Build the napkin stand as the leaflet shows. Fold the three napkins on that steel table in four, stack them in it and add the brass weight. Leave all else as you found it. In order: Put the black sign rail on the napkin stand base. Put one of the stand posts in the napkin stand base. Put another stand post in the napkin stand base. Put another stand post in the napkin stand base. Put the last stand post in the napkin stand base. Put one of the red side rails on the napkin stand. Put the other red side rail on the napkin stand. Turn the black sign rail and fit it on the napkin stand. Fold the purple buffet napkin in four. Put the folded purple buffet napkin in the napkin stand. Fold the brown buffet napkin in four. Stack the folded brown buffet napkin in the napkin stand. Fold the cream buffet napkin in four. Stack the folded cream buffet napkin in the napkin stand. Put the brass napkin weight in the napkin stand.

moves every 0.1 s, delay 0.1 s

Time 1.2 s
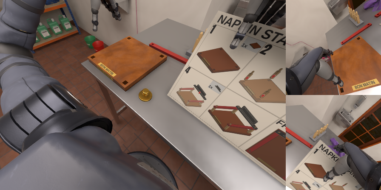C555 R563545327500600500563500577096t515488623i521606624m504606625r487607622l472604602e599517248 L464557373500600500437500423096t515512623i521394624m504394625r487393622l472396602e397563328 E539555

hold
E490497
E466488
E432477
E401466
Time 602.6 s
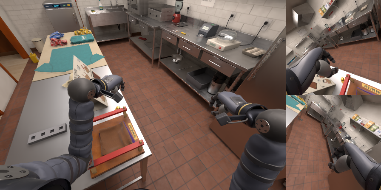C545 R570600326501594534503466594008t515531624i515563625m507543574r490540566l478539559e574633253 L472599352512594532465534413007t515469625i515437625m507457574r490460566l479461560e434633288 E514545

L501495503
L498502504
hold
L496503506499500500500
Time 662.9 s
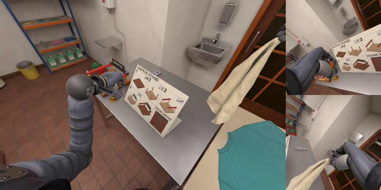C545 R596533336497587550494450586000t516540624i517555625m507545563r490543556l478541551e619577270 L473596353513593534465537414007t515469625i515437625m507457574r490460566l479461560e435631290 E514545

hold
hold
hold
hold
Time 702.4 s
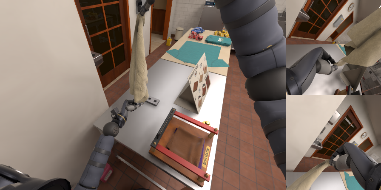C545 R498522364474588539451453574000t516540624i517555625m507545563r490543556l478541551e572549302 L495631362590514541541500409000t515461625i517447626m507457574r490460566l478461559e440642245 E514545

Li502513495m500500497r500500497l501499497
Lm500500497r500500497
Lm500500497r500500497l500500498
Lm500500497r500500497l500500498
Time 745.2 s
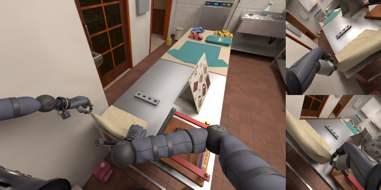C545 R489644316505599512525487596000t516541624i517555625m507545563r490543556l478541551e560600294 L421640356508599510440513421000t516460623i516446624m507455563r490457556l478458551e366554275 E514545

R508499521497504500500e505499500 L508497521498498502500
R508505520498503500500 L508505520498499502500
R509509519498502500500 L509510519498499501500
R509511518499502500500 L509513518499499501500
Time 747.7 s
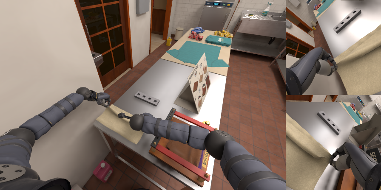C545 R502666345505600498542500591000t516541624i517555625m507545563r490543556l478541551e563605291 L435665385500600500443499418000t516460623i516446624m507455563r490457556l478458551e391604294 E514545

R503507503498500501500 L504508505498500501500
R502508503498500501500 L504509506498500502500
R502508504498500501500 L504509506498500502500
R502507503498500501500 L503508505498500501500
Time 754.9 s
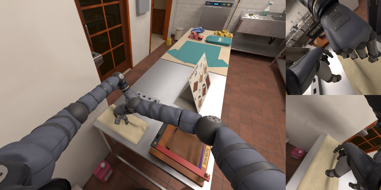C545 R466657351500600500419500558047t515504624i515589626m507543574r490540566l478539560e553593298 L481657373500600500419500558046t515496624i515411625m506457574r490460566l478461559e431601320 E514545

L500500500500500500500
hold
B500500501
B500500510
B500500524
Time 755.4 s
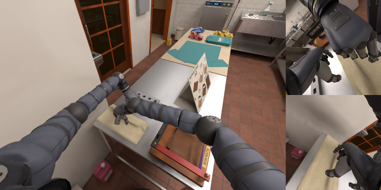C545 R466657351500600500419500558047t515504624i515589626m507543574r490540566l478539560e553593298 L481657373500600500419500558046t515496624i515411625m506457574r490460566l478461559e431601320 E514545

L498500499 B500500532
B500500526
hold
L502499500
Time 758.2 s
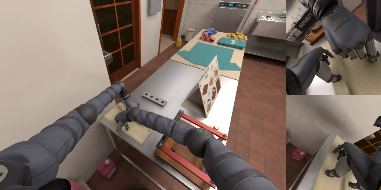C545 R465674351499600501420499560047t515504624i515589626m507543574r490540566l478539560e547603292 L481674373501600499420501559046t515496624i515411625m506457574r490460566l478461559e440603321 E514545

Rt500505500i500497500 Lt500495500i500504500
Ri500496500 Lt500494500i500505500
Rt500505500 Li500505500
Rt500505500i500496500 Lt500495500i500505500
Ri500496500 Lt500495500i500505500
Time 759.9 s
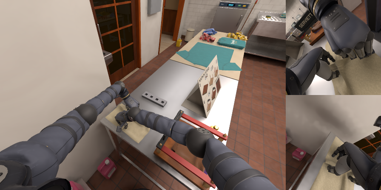C545 R465674351499600501420499560021t515519624i515568626m507543574r490540566l478539560e547603292 L481674373501600499420501559021t515481624i515432626m506457574r490460566l478461559e440603321 E514545

Rt500505500i500493500 Lt500496500i500506500
Rt500505500i500493500 Lt500496500i500506500
Rt500505500i501492500 Lt500496500i500506500
Rt500505500i501492499 Lt500495500i501507500
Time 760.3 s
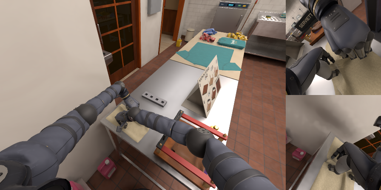C545 R465674351499600501420499560013t515524624i515560626m507543574r490540566l478539560e547603292 L481674373501600499420502559014t515477624i515438626m506457574r490460566l478461559e440603321 E514545

Rt500506500i501491499 Lt500495500i501507499
Rt500506500i501493498 Lt500495500i501507499
Rt500506500i501495499 Lt500495500i501506499
Rt500506500 Lt500495500
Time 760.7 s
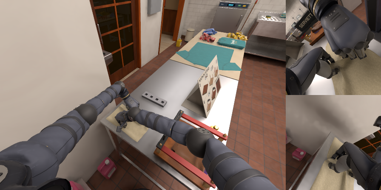C545 R465674351499600501420499560001t515531625i517550625m507543574r490540566l478539560e547603292 L481674373501600499420502559004t515471624i516447626m506457574r490460566l478461559e440603321 E514545

Rt500507500 Lt500495500i501505499
Rt500508499 Lt500494500
Rt500509499 Lt500494500
Rt501507498 Lt501496500i500501500
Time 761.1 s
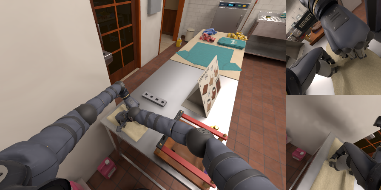C545 R465674351499600501420499560000t514535625i517550625m507543574r490540566l478539560e547603292 L481674373501600499420501559000t515468625i517450625m506457574r490460566l478461559e440603321 E514545

Rt502514495i502489496m500500498r500500498l501500498 Lt501490497i501508497m500500499r500500499
Rt502521492i503481492m500500497r500500497 Lt502482494i503517493m500500497r500500497l501500498
Rt503524491i504478490m500500497l501500497 Lt503476491i504522490
Rm500500497r500500497 Lt503475491i504521490m500500497r500500497l501499497
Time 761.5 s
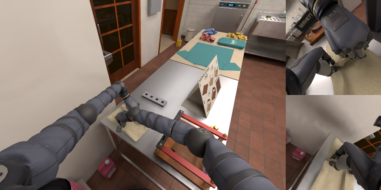C545 R465674351499600501420499560000t515537625i518551626m507544572r490540564l479539558e547603292 L481674373501600499420501559000t514466625i517451625m506457573r490460565l479461559e440603321 E514545

Rm500500497r500500497l501500497 Lm500500497r500500497
Rm500500497 Lm500500497l501500497
Rm500500497r500500497l500500498 Lm500500497r500500497l500500498
Rm500500497l500500498 Lm500500497l500500498
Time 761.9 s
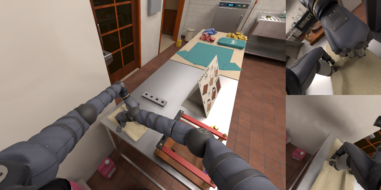C545 R465674351499600501420499560000t514537625i517551625m507544568r490540561l479539555e547603292 L481674373501600499420501559000t514465625i517451625m506456569r490460561l479460556e440603321 E514545

Rm500500497r500501497l500500498 Lm500500497r500499497l500500498
Rm500500497l500501498 Lm500500497l500499498
Rm500501498 Lm500500497r500499498l500499498
Rm500501498r500501499l500501499 Lm500499498r500499498
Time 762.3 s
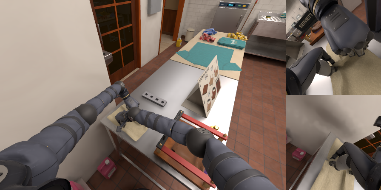C545 R465674351499600501420499560000t514537625i517551625m507544565r490541558l479539553e547603292 L481674373501600499420501559000t514465625i517451625m506456565r490459558l479460553e440603321 E514545

Rm500501499l500501499 Lm500499498l500499499
Rr499501499 Lr500499499
Rr499501499l500501499 Lr499499499l500499499
hold
Rr500501499
Lr500499500
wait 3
L501501500500500501500t503479493i503518492m500500501l500500501
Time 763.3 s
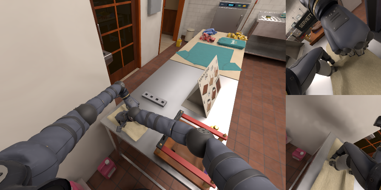C545 R465674351499600501420499560000t514537625i517551625m507545563r490543556l478542551e547603292 L481674373501600499420501559000t514465625i517451625m506455563r490457556l478458551e440603321 E514545

L501500499501500502500t502491497i501503498m500501505r500500503l500500503
L501499499501500502500t501505499i498484501m500500506r500504506l501502506
L501498499502500502500t501511500i497480501m500502508r500504507l501502507
L501497500502500502500t501514500i497480499m500500507r500502506l500501503
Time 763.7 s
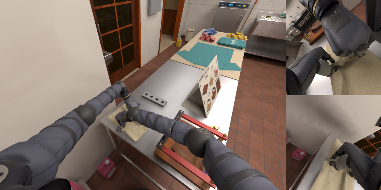C545 R465674351499600501420499560000t514537625i517551625m507545563r490543556l478542551e547603292 L481673373499600501419498559001t515465624i517444625m506456568r490459560l478460555e438603320 E514545

L501497499502500503500t500508500i499491499m500500505l500500502
L501498499t500502500i500498500l500500501
L501499499r500500502
L502500499r500500501l501500501
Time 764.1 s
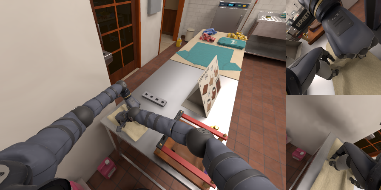C545 R465674351499600501420499560000t514537625i517551625m507545563r490543556l478542551e547603292 L481672372495600503420494559018t515476624i515430625m506456574r490460565l478460558e436604319 E514545

L502500499
L502501499l501501501
L501502499
L501503500
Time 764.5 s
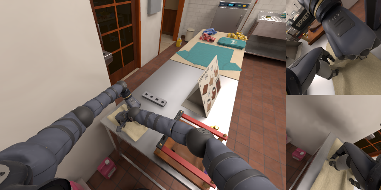C545 R465674351499600501420499560000t514537625i517551625m507545563r490543556l478542551e547603292 L482673372496600503420494559017t515476624i515430626m506456574r490460566l479461559e436605319 E514545

L501503500
L501503500
L500503500
hold
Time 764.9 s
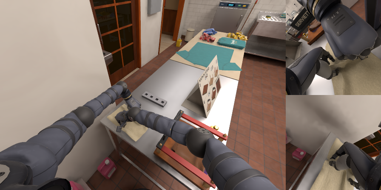C545 R465674351499600501420499560000t514537625i517551625m507545563r490543556l478542551e547603292 L482674372496600503420495559017t515476624i515431625m506456574r490460566l479461560e437605319 E514545

hold
Lt500495500i500505500
hold
Lt500495500i500506500
Lt500495500i500506500
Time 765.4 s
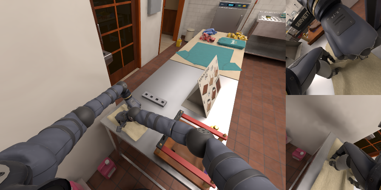C545 R465674351499600501420499560000t514537625i517551625m507545563r490543556l478542551e547603292 L482674372496600503420495559011t515472624i515435626m506456574r490460566l479461560e437605319 E514545

Li500506500
Lt500495500i501506500
Lt500495500i501506500
Lt500495500i501506500
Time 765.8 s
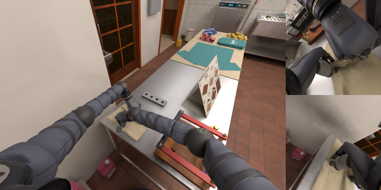C545 R465674351499600501420499560000t514537625i517551625m507545563r490543556l478542551e547603292 L482674372496600503420495559004t515468625i516441626m506456574r490460566l479461560e437605319 E514545

Lt500495500i501506500
Lt500494500i501507499
Lt500494499i501507498
Lt500492499i501507498
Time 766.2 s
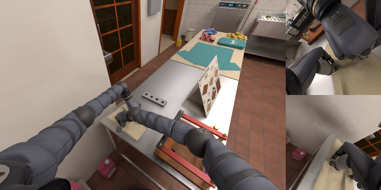C545 R465674351499600501420499560000t514537625i517551625m507545563r490543556l478542551e547603292 L482674372496600503420495559000t515464625i516446626m506456574r490460566l479461560e437605319 E514545

L499502500t500491498i501508498
Lt501484495i502515495m500500497r500499498l500500498
Lt502477491i504523490r500500497
Lt503476490m500500497r500500497l501500497
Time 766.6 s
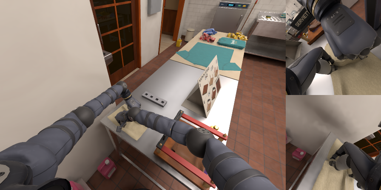C545 R465674351499600501420499560000t514537625i517551625m507545563r490543556l478542551e547603292 L482674372496600503420494559000t515463626i516448626m506456572r490460565l479461559e437605319 E514545

Li504523490m500500497r500500497
L499502501m500500497r500500497l501499497
Lm500500497r500500497
L499502501m500500497r500500497l500500498
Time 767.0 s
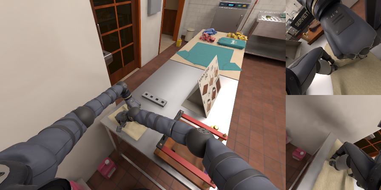C545 R465674351499600501420499560000t514537625i517551625m507545563r490543556l478542551e547603292 L482674372496600503420495559000t515463625i517448626m506456569r490460561l479460555e437605319 E514545

L498502501m500500497r500499497l500500498
Lm500500497l500500498
L498502501m500500497r500499498l500499498
L498502502m500499498r500499498
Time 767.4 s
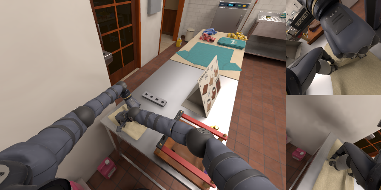C545 R465674351499600501420499560000t514537625i517551625m507545563r490543556l478542551e547603292 L481674372496600503420495559000t515463625i517448626m506456565r490459558l479460553e437605319 E514545

Lm500499498l500499499
Lr499499499l500499499
Lr499499499
Lr500498499
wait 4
R500498500 L498499501
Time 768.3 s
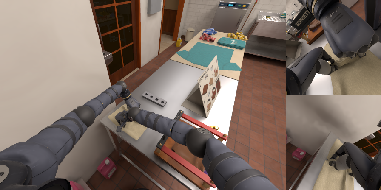C545 R465674351499600501420499560000t514537625i517551625m507545563r490543556l478542551e547603292 L481674373496600503420495559000t515463625i517448626m506455562r490457556l478459551e437604320 E514545

R500496500 L498496501499500499500
R500492501500499500500 L499492500
R500488500 L500489500499500499500
R500487500 L500488499499499499500
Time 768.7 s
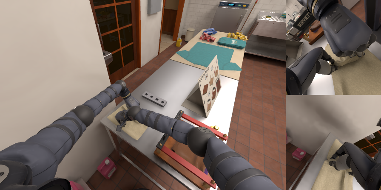C545 R465671351499600501419499559000t514537625i517551625m507545563r490543556l478542551e548602292 L481671372497600502420496559000t515463625i517448626m506455562r490457556l478459551e436604319 E514545

R500488499499500499500 L500487500499499499500
R500485500 L500485500499500499500
R500482500500499500500 L500483500
R501481500 L501481500500500499500
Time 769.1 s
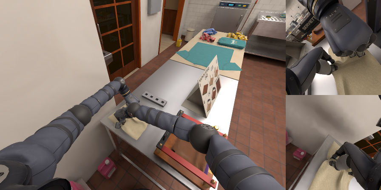C545 R465665351500600500419500559000t514537625i517551625m507545563r490543556l478542551e549600294 L481665373498600501419498559000t515463625i517448626m506455562r490457556l478459551e434603320 E514545

R501480499 L501480500
R501480499e506488506 L501480499
R501480500 L501480499499499499500
R501480500 L501480500
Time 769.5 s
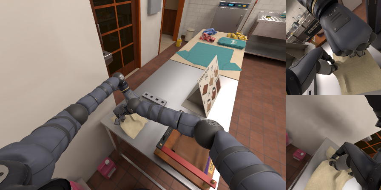C545 R466657351500600500419500558000t514537625i517551625m507545563r490543556l478542551e552596296 L481657372499600501419499559000t515463625i517448626m506455562r490457556l478459551e431602320 E514545

R500481499 L500481500
R501484500 L501484500
R500489500 L501489499
R500494500 L501494500
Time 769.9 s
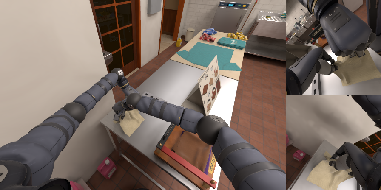C545 R466650351500600500419500558000t514537625i517551625m507545563r490543556l478542551e555592298 L481650372500600500419500558000t515463625i517448626m506455562r490457556l478459551e429600320 E514545

L500498500
hold
hold
hold
R501492499 L500492500
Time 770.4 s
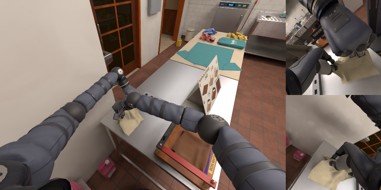C545 R466649351500600500419500558000t514537625i517551625m507545563r490543556l478542551e555592298 L481649372500600500419500558000t515463625i517448626m506455562r490457556l478459551e429600321 E514545

R501483499 L501483500
R501472500 L501472499e493490505
R502465499 L502465499
R503462499e508479507 L503461499
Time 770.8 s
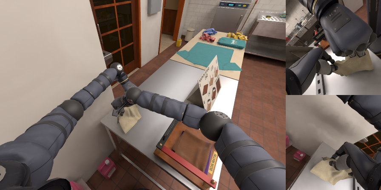C545 R466639351500600500419500558000t514537625i517551625m507545563r490543556l478542551e556589299 L482640372500600500418500558000t515463625i517448626m506455562r490457556l478459551e427597321 E514545

R504462498e508472508 L504461498
R505462497e509468508 L505462497
R506462497e510470506 L506463497
R507463497e510467505 L507463497
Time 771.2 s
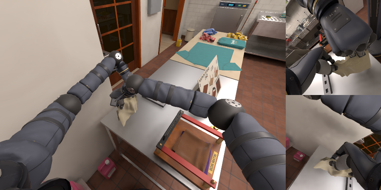C545 R468625350500600500419500558000t514537625i517551625m507545563r490543556l478542551e560578302 L483625371500600500418500558000t515463625i517448626m506455562r490457556l478459551e426592324 E514545

R508462497e510468503 L509462496e502481508
R508462496e509470502 L509462496e500477508
R508463496e509467500 L508462496e499475508
R507463496e508469499 L507463496e499475507
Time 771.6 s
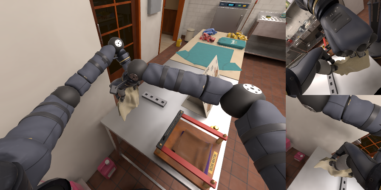C545 R471607348500600500419500558000t514537625i517551625m507545563r490543556l478542551e565564304 L487607370500600500418500558000t515463625i517448626m506455562r490457556l478459551e426584327 E514545

R507464496e506477498 L507464496e500475506
R506470497e504484498 L506471497e501478505
R505479498 L505479498e501484503
R502489499 L503489499
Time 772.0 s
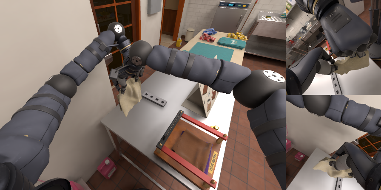C545 R474592347500600500419500558000t514537625i517551625m507545563r490543556l478542551e568553303 L490593368500600500419499558000t515463625i517448626m506455562r490457556l478459551e426574330 E514545

hold
hold
hold
hold
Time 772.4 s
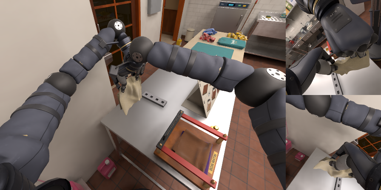C545 R474591347500600500419500558000t514537625i517551625m507545563r490543556l478542551e568552303 L490591368500600500418500558000t515463625i517448626m506455562r490457556l478459551e427572330 E514545

L500500500
hold
hold
hold
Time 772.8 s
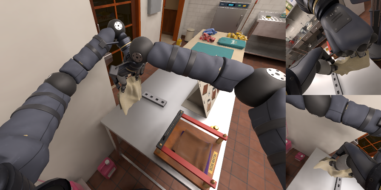C545 R474591347500600500419500558000t514537625i517551625m507545563r490543556l478542551e568552303 L490591368500600500418500558000t515463625i517448626m506455562r490457556l478459551e427572330 E514545

hold
hold
hold
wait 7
B500500493
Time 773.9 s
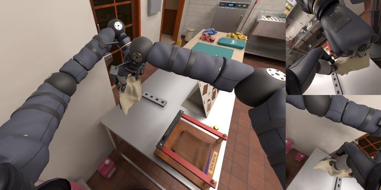C545 R474591347500600500419500558000t514537625i517551625m507545563r490543556l478542551e568552303 L490591368500600500418500558000t515463625i517448626m506455562r490457556l478459551e427572330 E514545

B500500478
R502500500 B500500460
L504500500 B500500446
B500500441
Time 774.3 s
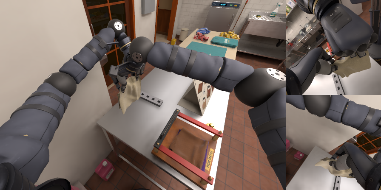C545 R475591347500600500419500558000t514537625i517551625m507545563r490543556l478542551e569552303 L491591368500600500418500558000t515463625i517448626m506455562r490457556l478459551e428572330 E514545

L504499499500501500500 B500500446
R500499499 L500499499 B500500458
B500500475
R496500499 L495500499
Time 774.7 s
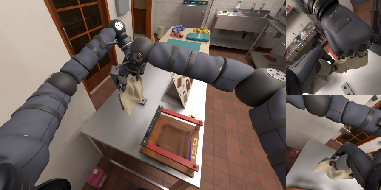C545 R474591347500600500419500558000t514537625i517551625m507545563r490543556l478542551e567552303 L491591368500600500419500559000t515463625i517448626m506455562r490457556l478459551e426572330 E514545

L496500500500499500500
L498500500
R500500500
hold
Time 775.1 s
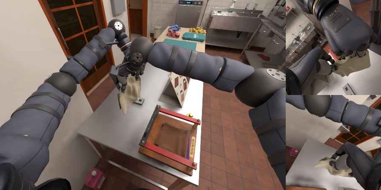C545 R475591347500600500419500558000t514537625i517551625m507545563r490543556l478542551e569552303 L490591368500600500418500558000t515463625i517448626m506455562r490457556l478459551e427572330 E514545

hold
hold
hold
hold
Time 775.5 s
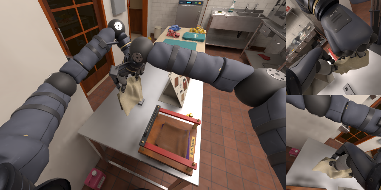C545 R474591347500600500419500558000t514537625i517551625m507545563r490543556l478542551e568552303 L490591368500600500418500558000t515463625i517448626m506455562r490457556l478459551e426572330 E514545

hold
hold
hold
hold
